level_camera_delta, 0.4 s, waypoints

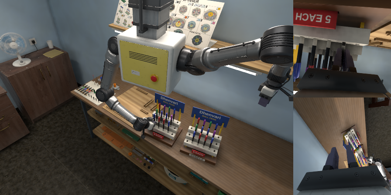R 602 638 740, 0 100 0, -74 0 -67, 24. L 44 1056 985, 57 57 59, -72 0 69, 8. Base. Camera 1171, -1 63 78, 100 1 0

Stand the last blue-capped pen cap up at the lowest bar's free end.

R500500500 L500513499500500500515
